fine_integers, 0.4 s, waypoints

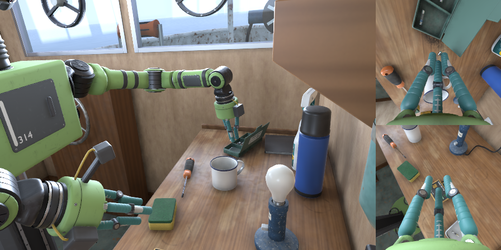R 443 -103 201, 41 71 -57, 89 -19 41, 25. L 508 447 95, 15 8 -98, 85 49 18, 12. Camera 682 -423 522, -34 86 -38, 94 34 -8
44278,-10297,20095,-18454,-18251,-13033,2521,50830,44706,9489,15232,26314,2288,1207

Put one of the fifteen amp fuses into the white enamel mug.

44352,-10307,20051,-18461,-18247,-13034,2523,50415,28543,11660,19917,22781,2065,1058
